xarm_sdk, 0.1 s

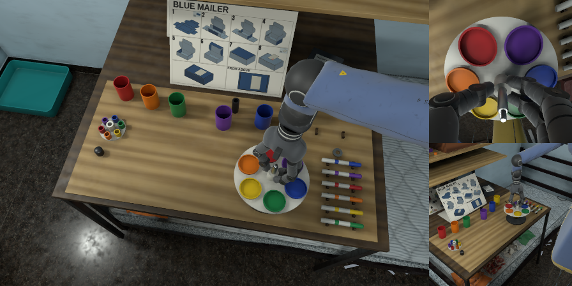R 610 -362 933, -15 8 -99, -57 -82 2, 18, tips 0 -21 176, 15 18 177, -15 20 178. Base. Camera 268 -207 1797, 44 1 -90, 0 -100 -1
arm.set_servo_cartesian([609.5, -361.9, 932.8, 178.9, 9.4, -34.8])
arm.set_gripper_position(99)
arm.move_thumb(0.0, -20.8, 176.4)
arm.move_index(15.2, 18.3, 177.2)
arm.move_middle(-15.2, 20.4, 178.5)
base.move(0.0, 0.0, 0.0)

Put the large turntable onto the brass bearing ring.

arm.set_servo_cartesian([610.5, -362.0, 902.5, 179.2, 17.9, -35.2])
arm.set_gripper_position(17)
arm.move_thumb(0.0, -8.0, 171.6)
arm.move_index(15.2, 10.2, 174.4)
arm.move_middle(-15.2, 8.0, 174.1)
base.move(0.0, 0.1, 0.0)
